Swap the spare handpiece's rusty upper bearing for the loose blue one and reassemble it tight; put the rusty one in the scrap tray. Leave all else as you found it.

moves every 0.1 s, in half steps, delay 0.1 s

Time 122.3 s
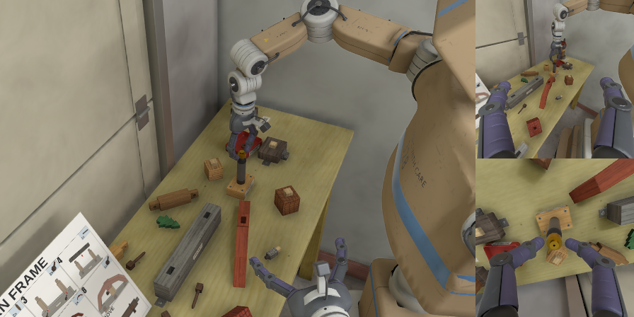C540 R511719518500600500451500413029t500477646i500523647e556623532 L532659379484522596597488519126t500575646i500426647e589660283

R502498499500386500500e496504495
R503498501500384500500
R503496501500388500500e496500495
R502498499500388500500e497506497
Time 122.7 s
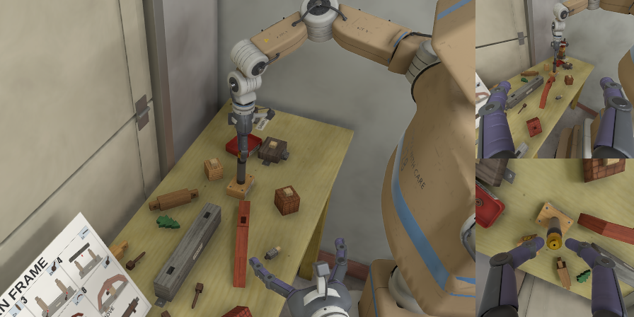C540 R511719518501600500532500405030t500477646i500523647e556622532 L531659379484522596597488519126t500575646i500426647e589661283

R503498501500386500500
R503498501500386500500e496500495
R502496499500384500500
R504498500500384500500e501502502
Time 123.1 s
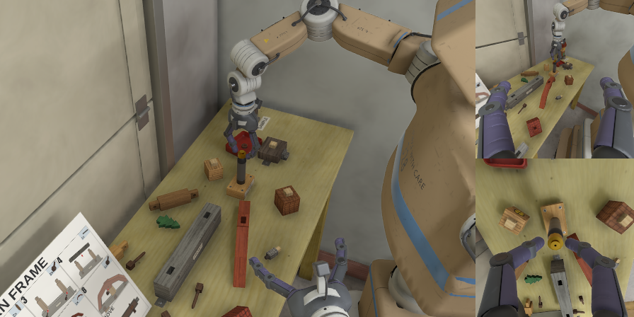C540 R511719518501600500591499459030t500477646i500523647e556622532 L531659379484522596597488519126t500575646i500426647e589661283

R504498500500386500500
R504498500500386500500e501504502
R500496500500386500500e498506501
R503498501500386500500
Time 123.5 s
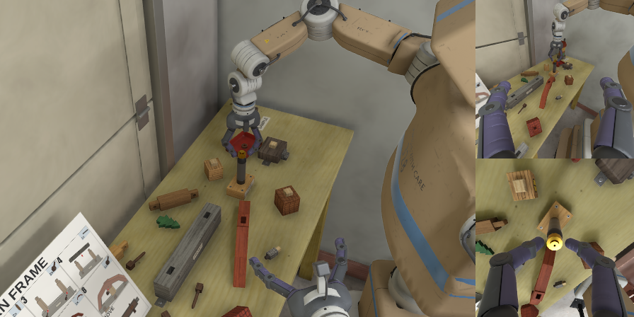C540 R511719518500600501592500540030t500477646i500523647e556623532 L531659379484522596597488520126t500575646i500426647e588661283

R503498501500384500500e496500495
R502498499498386501500
R502498499498388501500e501502502
R502498499500386500500
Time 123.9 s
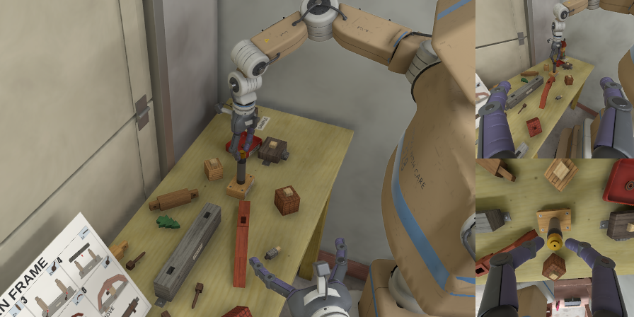C540 R511719518500600500532500595030t500477646i500523647e556622532 L532659379484522596597488519126t500575646i500426647e589661283

R504498500500398500500
R503496501500410500500
R503496501500448500500
R503498501500480500500
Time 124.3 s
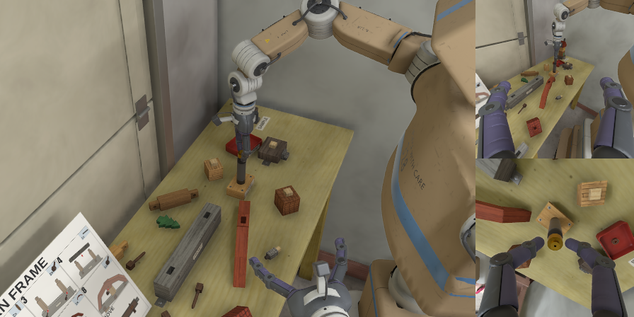C540 R511719518500600500465500594030t500477646i500523647e556620531 L531659379484522596597488519126t500575646i500426647e589661283

hold
hold
R503496501500504500500t500505500i500495500
R503496501500510500500
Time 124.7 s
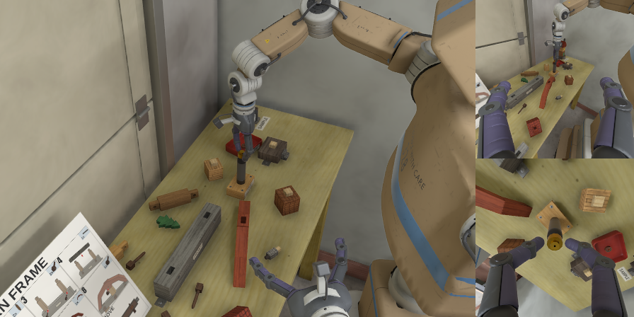C540 R511719518500600500461500592029t500477646i500523647e556620531 L531659379484522596597488519126t500575646i500426647e589661283

R502498499500518500500t500505500i500495500
R502498499501530502500t500505500i500495500
R503498501501562502500t500501500i500499500
R503498501500594500500t500508497i500486495
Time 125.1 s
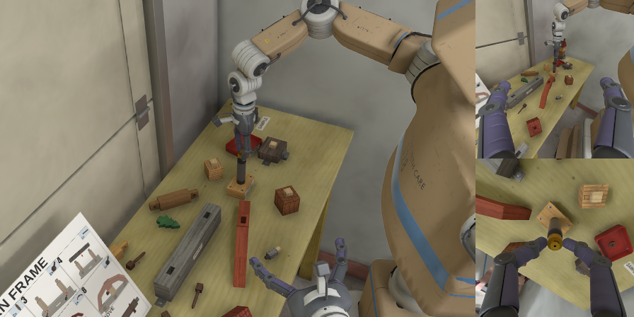C540 R511719518500600500479500598020t500482646i500518647e556621532 L531659379484522596597488519126t500575646i500426647e589661283

R503498501500612500500t500517492i500474487
R503498501500612500500t500523488i500466481
R502498499500612500500t500522489i500468483
R502498499500614500500t500523489i500467482
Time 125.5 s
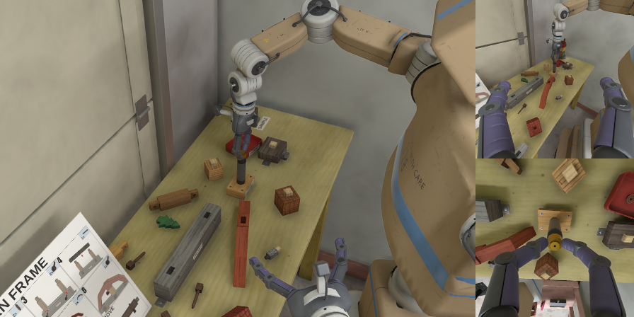C540 R511719518500600500555500584016t500483645i500516646e557625533 L531659379484522596597488519126t500575646i500426647e589661283

R504496499500616500500i500467483
R502496499500614500500t500522490e497508497
R502496499500616500500
R502496499501614502500e497496497
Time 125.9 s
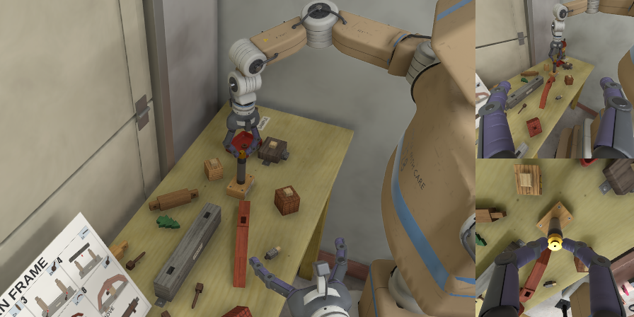C540 R511719518501600500599499516016t500484645i500517646e557628534 L531659379484522596597488519126t500575646i500426647e589661283

R502498499500614500500
R502496499500614500500e494498496
R504496499500614500500
R502496499500616500500e499500496
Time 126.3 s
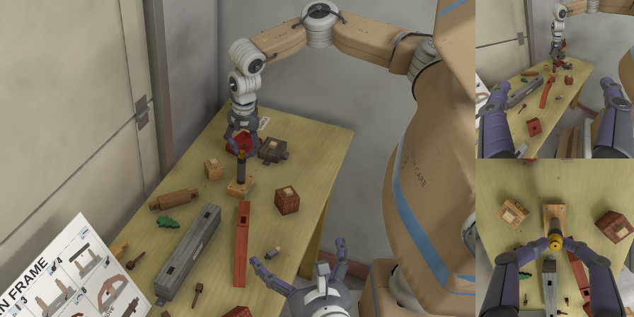C540 R511719519500600500578500437016t500484645i500517646e557628534 L532659379484522596597488519126t500575646i500426647e589661283

R502498499500614500500
R502498499500614500500e498498494
R502498499500616500500
R502496499500614500500e497498497
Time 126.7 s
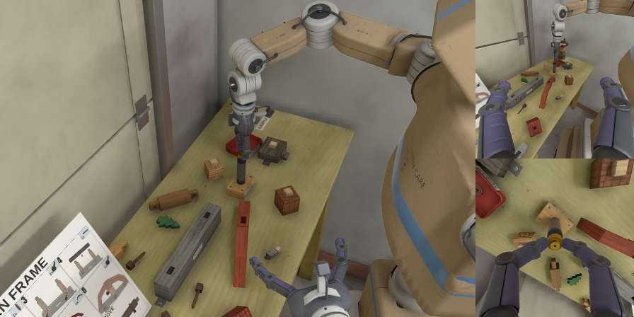C540 R511719519501600500506500400016t500484645i500517646e557628534 L532659379484522596597488519126t500575646i500426647e589661283

R502498499500616500500
R502498499500616500500e497498497
R502496499500616500500
R502496499500614500500e499496496
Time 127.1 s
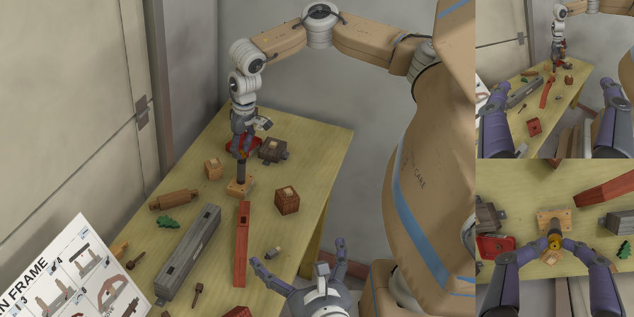C540 R511719518500600500430500428016t500483646i500516646e557628534 L532659379484522596597488519126t500575646i500426647e589661283

R500498500500614500500
R502498499500616500500e497498497
R503498501500614500500
R503498501500614500500
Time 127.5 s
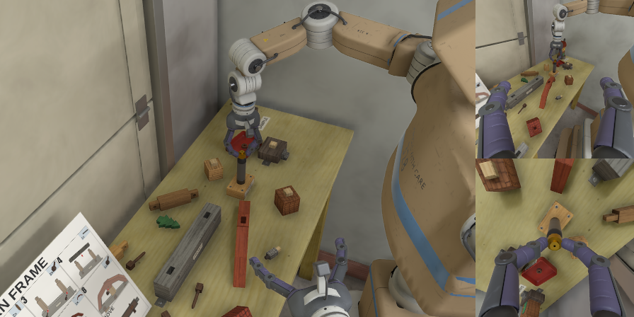C540 R511719518500600499400500503016t500483646i500516646e557628534 L532659379484522596597488519126t500575646i500426647e588661283

R503498501500604500500
R503496501500586500500t500517492i500475488
R503498501500550500500t500506498i500491497
R503498501501512502500t500499500i500501500
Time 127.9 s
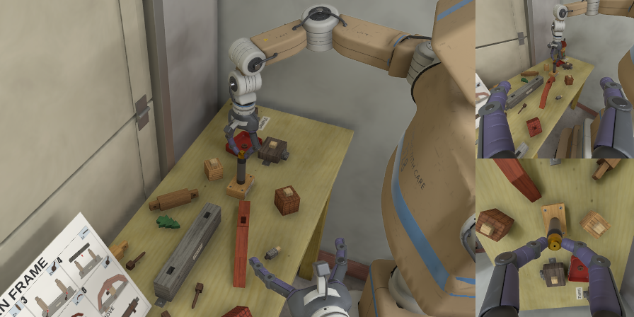C540 R511719518500600499424501565017t500483646i500516646e558631535 L531659379484522596597488520126t500575646i500426647e588661283

R503498501501486502500t500497500i500503500
R503498501500470500500t500496500i500505500e493488494
R502498499500438500500
R502496499500406500500
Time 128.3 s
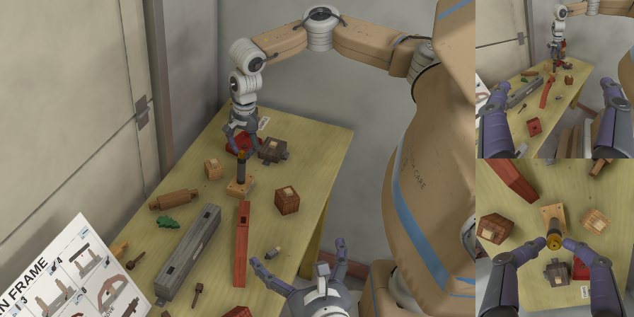C540 R511720519500600500419500559023t500479646i500519646e558630535 L532659379484522596597488519126t500575646i500426647e589661283

R504498500500388500500t500499500
R504498500500384500500t500499500i500501500
R504498499500384500500
R502496499500386500500i500501500e491480488
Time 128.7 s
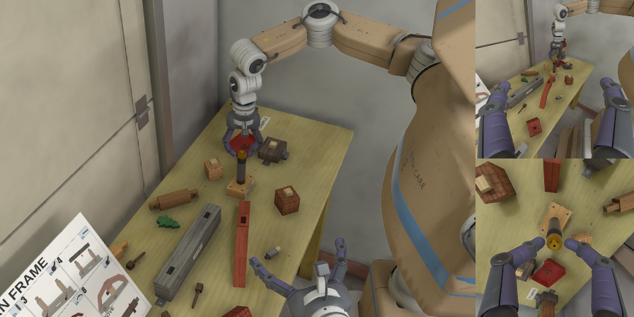C540 R511720518500600500403500477028t500477646i500522646e557627534 L532659379484522596597488519126t500575646i500426647e589661283

R502496499500388500500
R503496501500386500500
R503498501500384500500
R503498501500386500500
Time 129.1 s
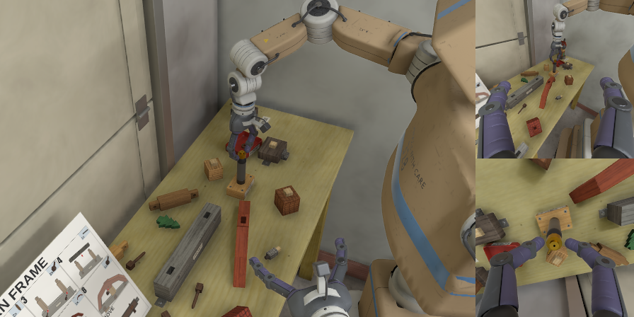C540 R511719518501600500450500413029t500477646i500523646e556623532 L531659379484522596597488519126t500575646i500426647e589661283

R503498501500384500500e496502495
R502496499500384500500
R503498501500388500500e496502495
R502496499500388500500e497504499
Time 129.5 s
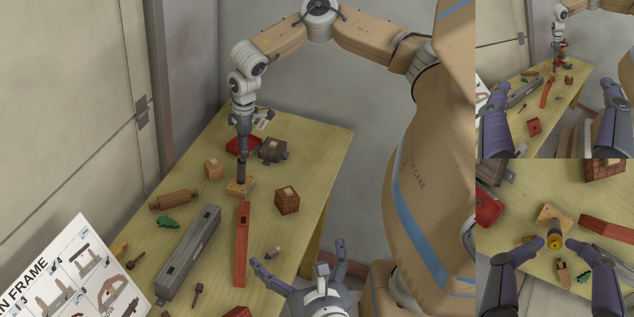C540 R511719518501600500532500405029t500477646i500523646e556623532 L531659379484522596597488519126t500575646i500426647e589661283

R503498501500386500500
R503498501500386500500e496500495
R502498499500384500500
R504498500498384501500e499504498
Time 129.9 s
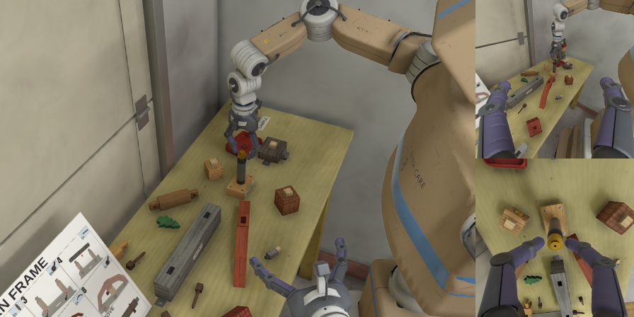C540 R511719518501600501591500459029t500477646i500523646e556622531 L532659379484522596597488519126t500575646i500426647e589661283

R503498501498386501500
R503498501500384500500e501504502
R502496499500386500500e497506497
R504498500500384500500
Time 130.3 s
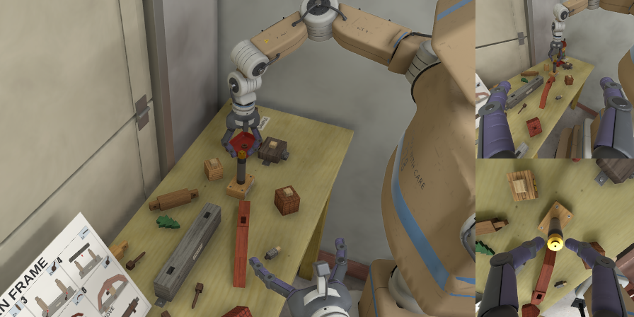C540 R511720518500600500591500540029t500477646i500523646e556623532 L531659379484522596597488520126t500575646i500426647e588661283

R502496499500386500500e497502497
R502498499500384500500
R503498501500386500500e501502502
R503498501498388501500
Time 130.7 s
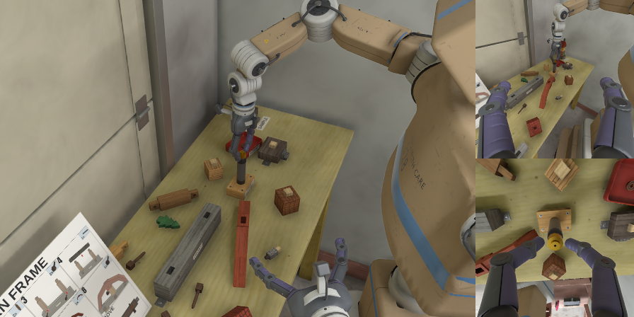C540 R511720518500600501531499595029t500477646i500523646e556623532 L531659379484522596597488520126t500575646i500426647e588661283

R504498500498400501500
R502496499500414500500
R502496499500446500500
hold
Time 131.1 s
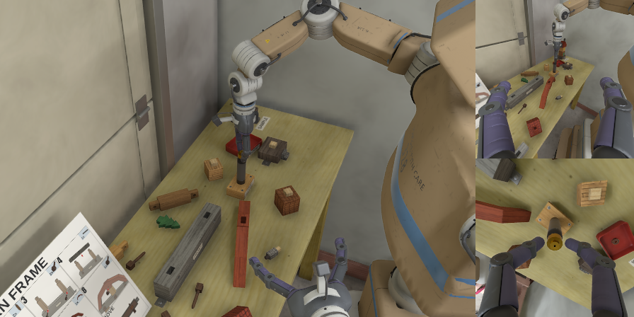C540 R511720518500600500465500594029t500477646i500523646e556621531 L532659379484522596597488520126t500575646i500426647e588662283

R503498501
hold
Rt500505500i500495500
R503498501500504500500
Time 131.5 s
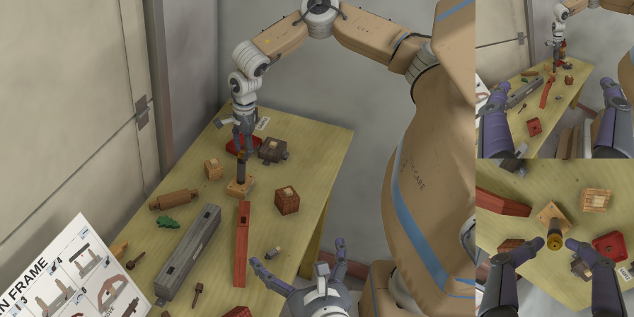C540 R511720518500600500461500592028t500478646i500522646e556621531 L531659379484522596597488519126t500575646i500426647e588662283

R503498501500510500500t500505500
R502496499500518500500t500505500i500495500
R503496501501530502500t500500499i500495500
R503498501501562502500t500505498i500493498
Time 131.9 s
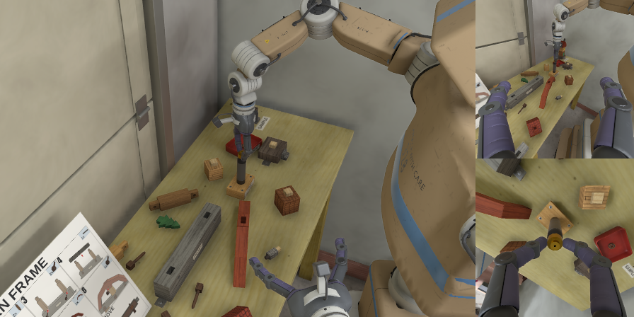C540 R511719518500600500474500597020t500482647i500518647e556621532 L531659379484522596597488519126t500575646i500426647e588662283

R503498501500594500500t500514494i500481491
R502498499500612500500t500523490i500470484
R502498499500614500500t500524488i500468482
R502496499500614500500t500524489
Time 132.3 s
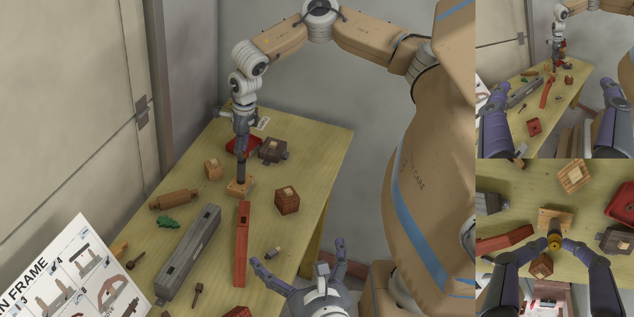C540 R511720518500600500545500589016t500483646i500516646e557625533 L531659379484522596597488519126t500575646i500426647e588662283

R503496501500616500500
R502498499500616500500
R502496499500612500500e495508498
R503496501500616500500
